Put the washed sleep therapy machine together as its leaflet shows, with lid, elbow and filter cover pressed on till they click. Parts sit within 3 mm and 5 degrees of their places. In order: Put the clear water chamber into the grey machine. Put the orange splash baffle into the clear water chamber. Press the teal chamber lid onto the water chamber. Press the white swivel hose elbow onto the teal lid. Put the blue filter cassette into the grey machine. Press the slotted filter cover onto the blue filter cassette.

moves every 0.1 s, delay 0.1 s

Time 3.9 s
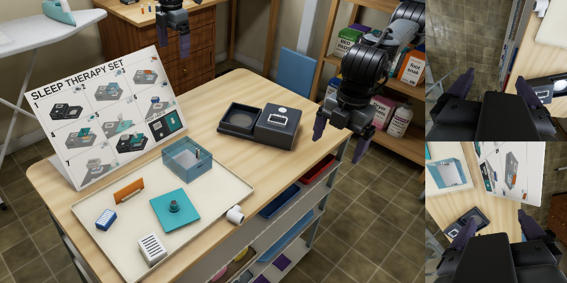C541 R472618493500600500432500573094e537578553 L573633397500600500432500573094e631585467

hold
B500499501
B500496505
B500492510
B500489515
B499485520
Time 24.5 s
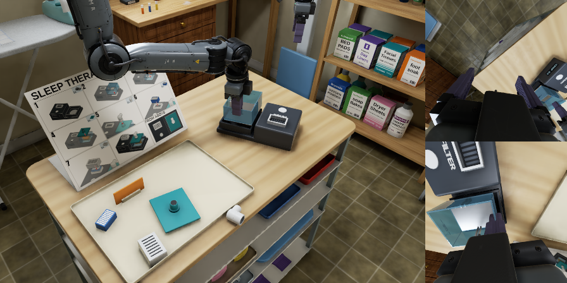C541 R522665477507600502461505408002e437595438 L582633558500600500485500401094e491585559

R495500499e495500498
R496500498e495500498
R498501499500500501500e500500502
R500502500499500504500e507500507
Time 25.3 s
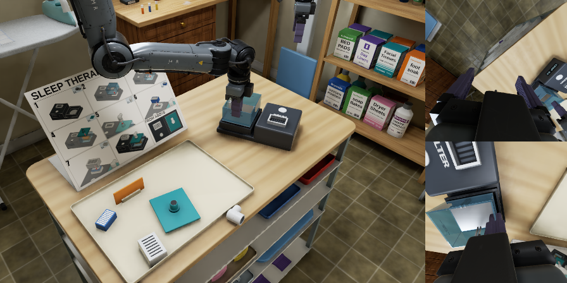C541 R521667477501600502461502408002e439595440 L582633558500600500485500401094e491585559

R501506500498500501500
R500508500
R500508500
R499508500
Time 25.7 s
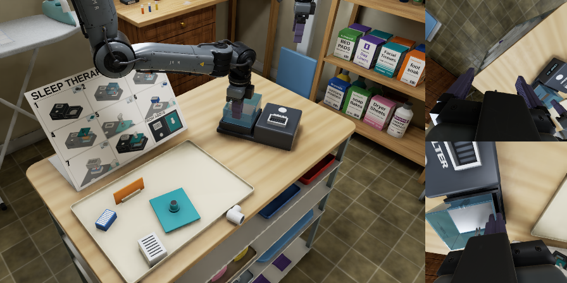C541 R522669477501600502461502408004e440595441 L582633558500600500485500401094e491585559

R499508500
R499508500
R500508500
hold
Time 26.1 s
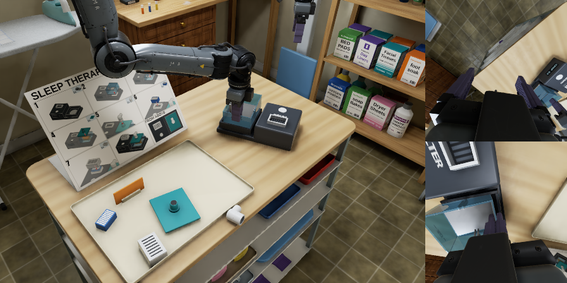C541 R522671476501600502461502408005e441595441 L582633558500600500485500401094e491585559

R500503501
hold
hold
R500497501
R500491501
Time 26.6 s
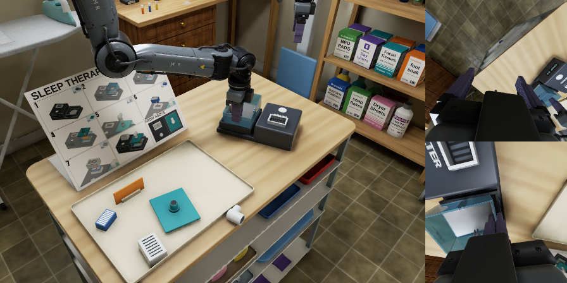C541 R522671476501600502461502408006e441594441 L582633558500600500485500401094e491585559

R500488500
R500487500
R503488501
R506490504
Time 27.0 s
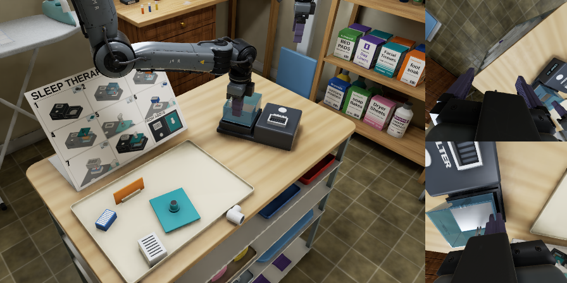C541 R522666477500600501461501408002e440595441 L582633558500600500485500401094e491585559

R506493503
hold
hold
R500500500500500500500
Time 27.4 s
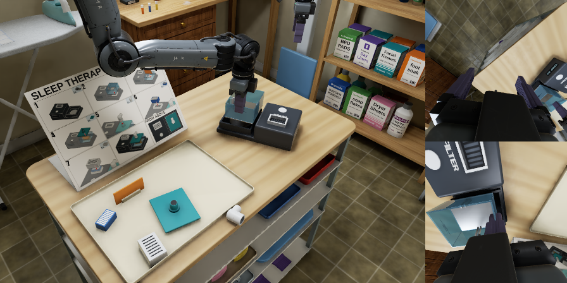C541 R524663478500600500461500408002e442594441 L582633558500600500485500401094e491585559

hold
R498500499501500498500
R497501499502500496500
R496502498502500495500
R497502498501500495500
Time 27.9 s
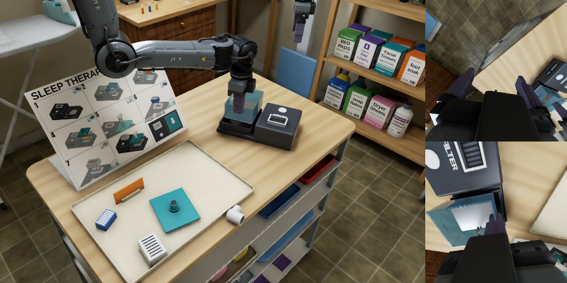C541 R523664478502600501461502408002e440595440 L582633558500600500485500401094e491585559

R498503499501500496500
R500504500
R499503499
R496501498
